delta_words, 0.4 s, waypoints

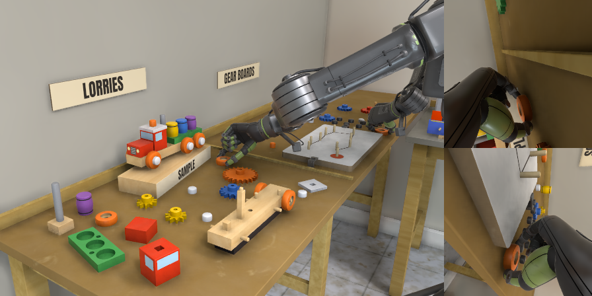R 562 428 1395, 38 70 61, -85 0 52, 27, tips 15 17 125, 15 75 126, 6 44 74, -10 41 66, -22 39 59. L 11 428 1114, -72 62 -32, 40 0 -92, 27, tips 15 -17 125, 15 -74 125, 6 -43 74, -10 -40 66, -21 -39 59. Base. Camera 1244, 0 34 94, 100 -1 0

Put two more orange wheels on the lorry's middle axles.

R up 12 close 17t500513498i501487498m500500495r500500495l501501497 L up 13 close 16t500487498i501513498m500500495r500500496l501499496 B500500500
